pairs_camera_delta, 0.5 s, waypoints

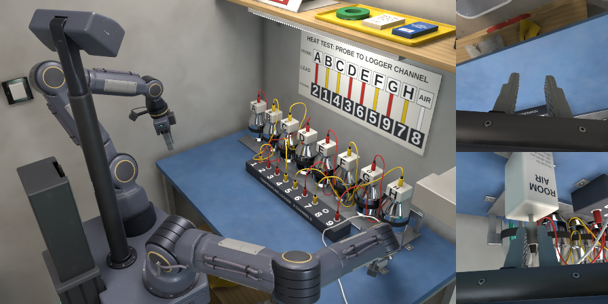R 451 254 1252, 31 16 94, -93 -15 34, 13. L -205 -30 1498, 22 81 54, -13 -53 84, 32. Base. Camera 1030, -5 -84 -54

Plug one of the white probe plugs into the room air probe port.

R: position x=+0 y=+14 z=+9 rotation rx=-0.2 ry=-0.1 rz=+0.2 grip=-12 | L: position x=+0 y=+0 z=+0
